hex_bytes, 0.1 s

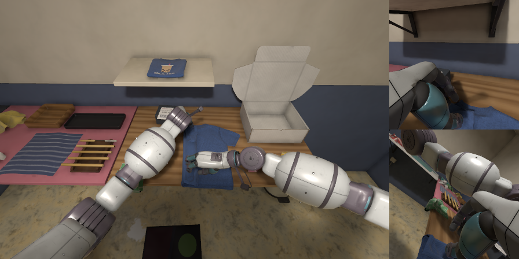R 5 633 425, -42 87 25, -88 -46 11, 27, tips 21 34 153, 30 81 154, 5 82 154. L -30 622 723, 35 87 34, 53 12 -84, 27, tips 21 -34 153, 30 -82 155, 6 -81 154. Base. Head 0 43. Camera 1504, 0 68 73, 100 0 0

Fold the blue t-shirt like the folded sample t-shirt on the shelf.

7B07BD7CC8147F1857BD18017CE8007FF8418008008328017D18157C87FD81783CBD28008358007FF7D27FD8007CE801800800800800800
